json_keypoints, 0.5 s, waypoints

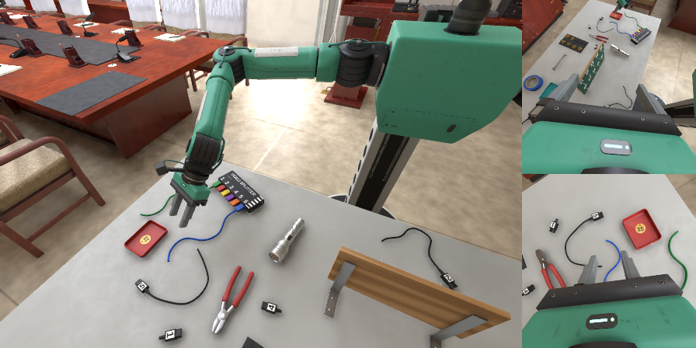R 609 -620 135, 52 -27 -81, -46 -89 0, 44. L 475 144 435, 20 -76 -62, -98 -16 -12, 110. Base. Camera 901 -273 676, -68 -24 -70, -32 95 -1
{"right": {"points": [547.3, -588.2, 232.7, 624.2, -591.7, 135.2, 594.4, -648.5, 134.9]}, "left": {"points": [451.4, 235.6, 509.0, 411.5, 134.1, 426.9, 538.9, 154.8, 442.3]}, "base": [0.0, 0.0, 0.000]}

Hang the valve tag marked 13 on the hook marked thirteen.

{"right": {"points": [483.6, -402.3, 243.0, 564.6, -396.6, 149.0, 542.6, -456.9, 148.4]}, "left": {"points": [451.3, 235.8, 508.9, 411.5, 134.2, 426.8, 538.9, 155.0, 442.4]}}
